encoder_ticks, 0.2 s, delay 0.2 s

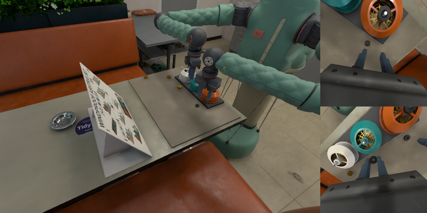R joints 82 41 -81 120 86 -96 108, 647 -91 867, 1 0 -100, 50 87 1, 20. L joints 82 36 -83 112 84 -95 89, 697 63 842, 0 0 -100, -24 97 0, 38. Torso joints 643. Base. Camera 1242 449 1351, -43 -60 -68, -82 57 1
2986,2516,1124,3417,3026,958,3282,20,2979,2463,1104,3325,3007,973,3063,38,643,0,0,2048

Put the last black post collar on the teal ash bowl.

2991,2625,1151,3511,3064,944,3268,0,2966,2431,1094,3302,2987,984,3071,38,643,0,0,2048
